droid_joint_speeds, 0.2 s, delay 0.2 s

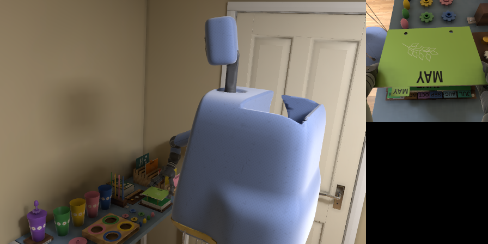R joints 55 63 -83 66 -63 38 96, 680 -547 65, -4 68 -73, 100 -4 -9, 143, tips 0 -78 177, 15 82 176, -15 94 176. Torso joints 920. Base. Camera -346 992 1034, 48 -84 -26, -86 -51 6

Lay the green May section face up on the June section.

[-0.01, 0.02, 0.01, 0.13, 0.06, -0.28, 0.12, 0.16, 0.000, 0.000, 0.000, 0.000, 0.000, 0.000, 0.000, 0.000, 0.000, 0.000, 0.000, 0.000, 0.00]
